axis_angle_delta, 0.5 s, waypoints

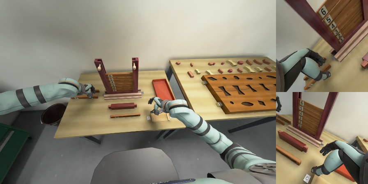R 400 -124 837, 1 39 -92, 100 -3 0, 49, tips 13 8 104, 18 70 106, 3 70 106. L 522 241 847, -4 -2 -100, -100 7 4, 30, tips 13 -18 105, 18 -60 106, 4 -61 105. Base. Camera 146 -9 1344, 60 -8 -80, -11 -99 2

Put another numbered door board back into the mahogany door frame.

right position: 0.0 0.0 0.0; gripper: 4.9; thumb: 0.0 0.0 0.0; index: 0.0 0.0 0.0; middle: 0.0 0.0 0.0
left position: 6.6 11.4 -7.1; rotation: 0.84 -0.53 0.10 1.1; gripper: 3.0; thumb: 0.0 0.0 0.0; index: 0.0 0.0 0.0; middle: 0.0 0.0 0.0
base: 0.0 0.0 0.0
